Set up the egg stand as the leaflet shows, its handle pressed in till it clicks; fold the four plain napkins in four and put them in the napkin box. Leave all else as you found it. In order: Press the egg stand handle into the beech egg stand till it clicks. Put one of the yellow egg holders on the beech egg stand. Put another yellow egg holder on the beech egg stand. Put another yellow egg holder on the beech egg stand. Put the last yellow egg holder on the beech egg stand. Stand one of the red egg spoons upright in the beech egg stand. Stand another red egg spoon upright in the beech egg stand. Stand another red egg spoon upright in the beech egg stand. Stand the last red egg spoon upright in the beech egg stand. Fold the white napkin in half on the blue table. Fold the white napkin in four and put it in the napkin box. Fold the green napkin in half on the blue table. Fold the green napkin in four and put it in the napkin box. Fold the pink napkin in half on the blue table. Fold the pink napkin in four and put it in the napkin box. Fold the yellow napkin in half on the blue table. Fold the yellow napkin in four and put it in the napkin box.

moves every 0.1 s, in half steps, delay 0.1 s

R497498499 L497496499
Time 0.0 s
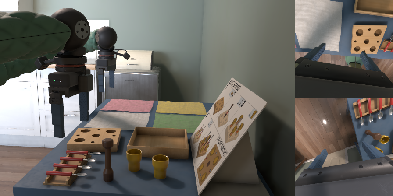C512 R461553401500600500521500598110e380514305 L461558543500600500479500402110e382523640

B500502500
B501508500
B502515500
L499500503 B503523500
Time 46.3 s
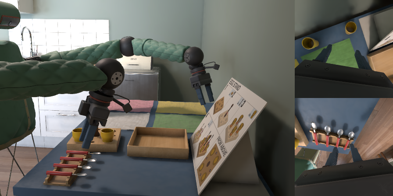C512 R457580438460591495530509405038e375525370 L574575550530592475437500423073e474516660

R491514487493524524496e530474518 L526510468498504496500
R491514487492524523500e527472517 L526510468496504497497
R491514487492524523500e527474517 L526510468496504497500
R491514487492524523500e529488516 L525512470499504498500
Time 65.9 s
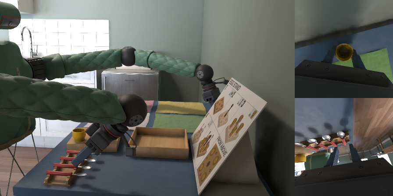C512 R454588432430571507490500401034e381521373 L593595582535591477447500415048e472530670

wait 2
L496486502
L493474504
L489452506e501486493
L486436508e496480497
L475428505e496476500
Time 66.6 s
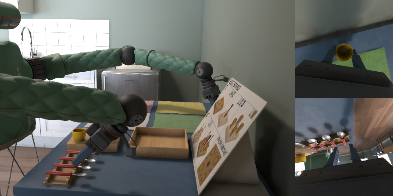C512 R454588432430571507490500401034e381520373 L592589583535591477447500415048e470526672

L462434501500502500500e494478506
L446450489500504500500e489482513
L430468481500504500500e487488518
L420484475500506500500e486494521
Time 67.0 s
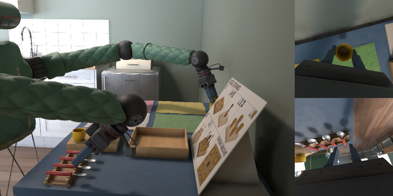C512 R454588432430571507490500401034e381521373 L583577581535591477445500416048e466520678

L412490473500506500500e486496521
L410494469500506500500e489498517
L410494469501508502500e490498515
L409494468499508503500e490498515
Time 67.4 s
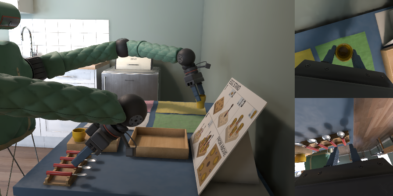C512 R454588432430571507490500401034e381521373 L562575574534591476441501419048e461517685

L410494469498506501500e492498511
L410494469500506500500e492498511
L408494470500506500500e493496508
L411494471500506500500e496496505
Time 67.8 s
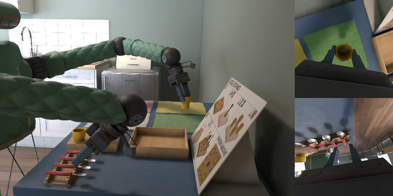C512 R454588432430571507490500401034e381521374 L543575567533591474438501422048e458516690

L410492469499508503500e498498501
L410494469499508503500e499496498
L410496469500506500500e499492498
L410494469500506500500
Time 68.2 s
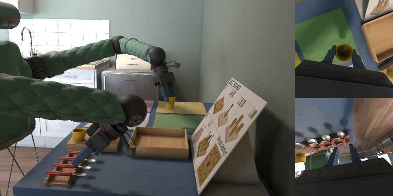C512 R454588432430571507490500401034e381521374 L526574562532591472434500425048e455513692

L408494469500506500500
L410494469501506502500
L408494470501508502500e507492487
L411494471498508501500e506490485
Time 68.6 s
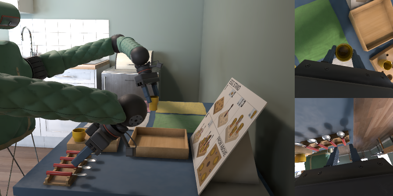C512 R454588432430571507490500401034e382521374 L507573555531591472431501428048e455511691

L410494469498506501500e507488484
L409492468500506500500e513486477
L414494467500506500500e515488473
L414498463e519486464
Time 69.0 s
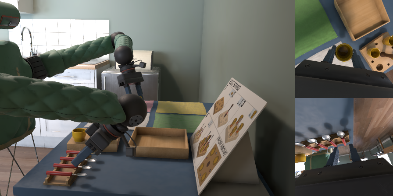C512 R454588432430571507490500401034e382520374 L488572548529591470427501431048e456508688

L417500461e523486455
L417500457500502500500e527484449
L418502454e529482441
L419502453e531480435
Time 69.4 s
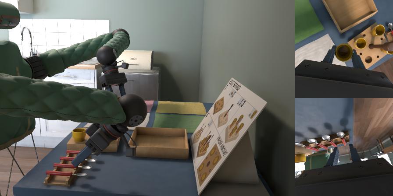C512 R454588432430571507490500401034e382521374 L470573538529591469427501432048e461503678

L420502455e530482431
L419504456e530484426
L420504455e528482423
L426510456e527484421
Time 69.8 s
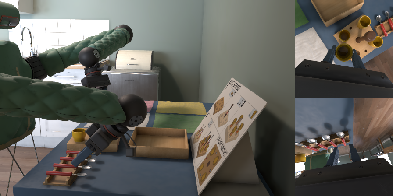C512 R454588432430571507490500401034e382521374 L453574528529591470426501432048e466497662

L436520462e528496426
L461536476e527514444
L482550487
L495542496
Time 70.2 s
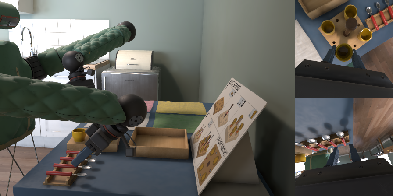C512 R454588432430571507490500401034e382520374 L442581521529591470426501432048e471497649

L497526499
L498510501
hold
L498498501
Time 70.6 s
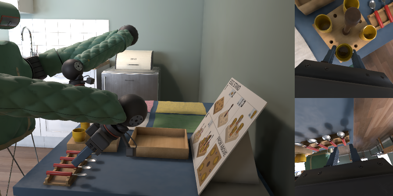C512 R454588432430571507490500401034e382520374 L442586520529591469426500432048e473500648

hold
hold
hold
hold
hold
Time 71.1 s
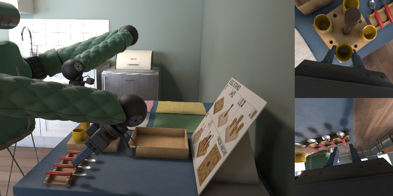C512 R454588432430571507490500401034e382520374 L442587520529591469426500432048e473500648

L498498501
L498500501
L498502501
L498504501
L498506501
L498506501
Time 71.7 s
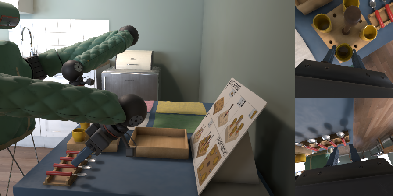C512 R454588432430571507490500401034e382520374 L442588520528591469426500432048e474501647

L499504503
L499504503
L498504501
L496506502
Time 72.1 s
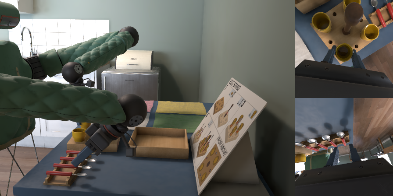C512 R454588432430571507490500401034e382520374 L442590520528591469426500432048e474503646

L497506504
L499506503
L498504501
L498504501
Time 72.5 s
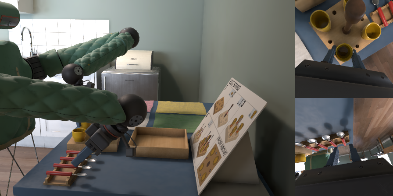C512 R454588432430571507490500401034e382520374 L442591520529591469426500432048e475504646

L499506503
L497506504
L496504502e503504496
L499498503e503508501
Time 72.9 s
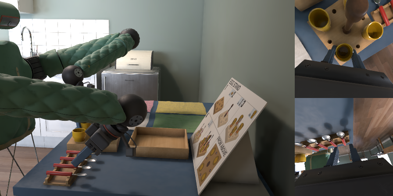C512 R454588432430571507490500401034e382520374 L442593520529591469426500432048e475504646

L498498501
hold
hold
hold
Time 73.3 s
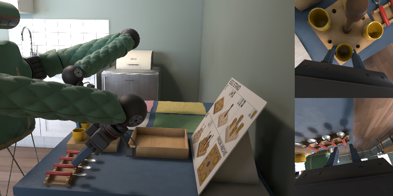C512 R454588432430571507490500401034e382520374 L442593520529591469426500432048e475505646

hold
L499498503500500500516
hold
L498498501
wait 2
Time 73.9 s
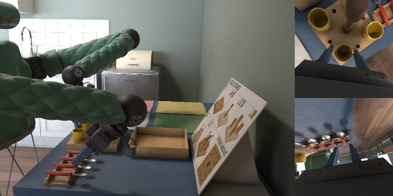C512 R454588432430571507490500401034e382520374 L442593520528591469426500432064e475505646

hold
L496488505
L491478509500500500504
L486460517
L484446520500500500508
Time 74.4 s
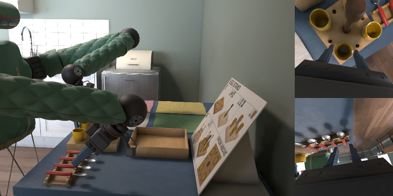C512 R454588432430571507490500401034e382520374 L441590521528591470426500432067e474502648

L486442528497504499500
L492450536497510499506e474490565
L505466547495520498500e468508591
L517484548495524498507
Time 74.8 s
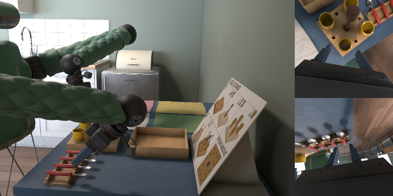C512 R454588432430571507490500401034e382520374 L439579527527590467423500436078e467499662

L515494531497516499500
hold
L497498499
L497498499500500500500
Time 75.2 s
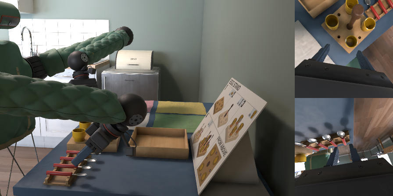C512 R454588432430571507490500401034e382520374 L441578532524589462417499444085e465501669

hold
hold
hold
hold
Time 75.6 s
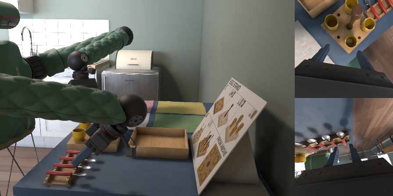C512 R454588432430571507490500401034e382520374 L441578532524589462417499444085e465502670

R496498502 L503498505500504500500
R496500502500500500497 L509498513497508499504
R493502504 L519498526496514500500
R490502503 L528498535495520498506
